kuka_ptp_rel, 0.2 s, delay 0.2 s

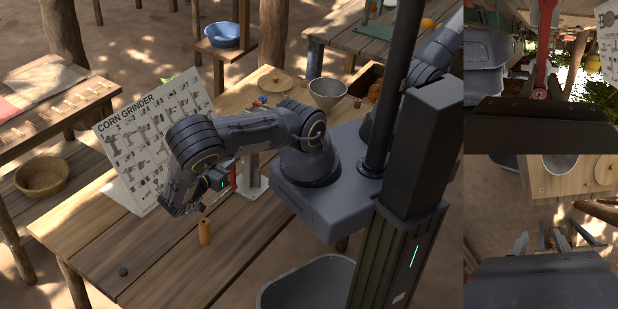R joints 78 40 94 85 120 -100 -100, 409 -442 1151, 0 0 -100, 94 33 0, 52. L joints 105 50 34 114 17 81 25, 214 300 987, 34 -94 0, 94 34 1, 28. Torso joints 598. Base. Camera -682 829 1856, 66 -39 -64, -52 -86 -1

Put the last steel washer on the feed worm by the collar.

R: PTP_REL {A1 0.03, A2 0.12, A3 -0.09, A4 0.17, A5 -0.10, A6 0.17, A7 0.06}
L: PTP_REL {A1 0.86, A2 0.14, A3 -0.13, A4 -4.33, A5 -1.11, A6 4.24, A7 0.57}
SET_torso({t1 1.5})
